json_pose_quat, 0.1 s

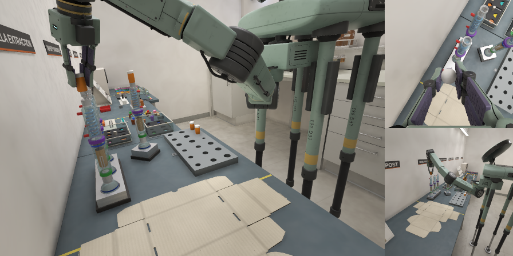R 818 -3 1162, 21 -37 -91, -87 -50 0, 23. Base. Camera 758 586 1200, -34 -87 -36, -91 40 -8
{"arm": {"position": [0.818, -0.003, 1.162], "rotation": [0.108, 0.846, -0.487, 0.188], "gripper": 0.023}, "base": [0.000, 0.000, 0.000]}

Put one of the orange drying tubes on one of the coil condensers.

{"arm": {"position": [0.818, -0.003, 1.158], "gripper": 0.020}}
